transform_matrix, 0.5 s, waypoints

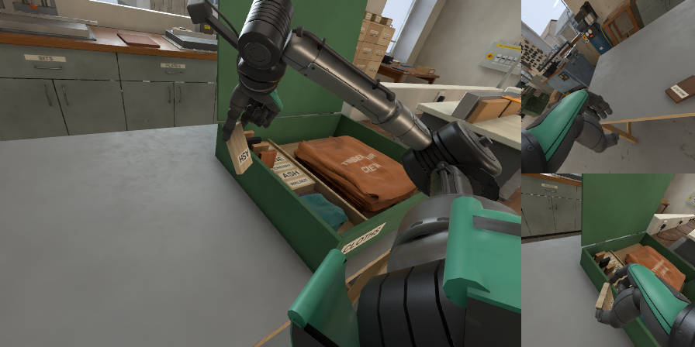R 445 -404 1014, 27 8 -96, 26 -97 -1, 32, tips 15 14 124, 16 78 125, 6 45 63, -10 43 56, -22 41 51. L 355 498 971, 13 3 -99, -98 -13 -13, 35, tips 15 -22 124, 21 -72 125, 4 -71 125, -13 -72 122, -28 -74 109. Base. Head -52 26. Camera 163 -72 1215, 43 -71 -56, -76 -62 19
right matrix: 0.927 0.258 0.271 0.445 0.246 -0.966 0.077 -0.404 0.282 -0.005 -0.959 1.014; gripper: 0.032; thumb: 0.015 0.014 0.124; index: 0.016 0.078 0.125; middle: 0.006 0.045 0.063; ring: -0.010 0.043 0.056; little: -0.022 0.041 0.051
left matrix: 0.135 -0.983 0.127 0.355 -0.991 -0.133 0.026 0.498 -0.009 -0.129 -0.992 0.971; gripper: 0.035; thumb: 0.015 -0.022 0.124; index: 0.021 -0.072 0.125; middle: 0.004 -0.071 0.125; ring: -0.013 -0.072 0.122; little: -0.028 -0.074 0.109
base: 0.000 0.000 0.000
head: -0.907 0.455

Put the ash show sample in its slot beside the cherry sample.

right matrix: 0.860 -0.015 0.511 0.441 -0.015 -1.000 -0.004 -0.469 0.511 -0.004 -0.860 1.033; gripper: 0.017; thumb: 0.018 0.041 0.119; index: 0.018 0.051 0.119; little: -0.021 0.041 0.051
left middle: 0.004 -0.070 0.125; ring: -0.012 -0.072 0.121
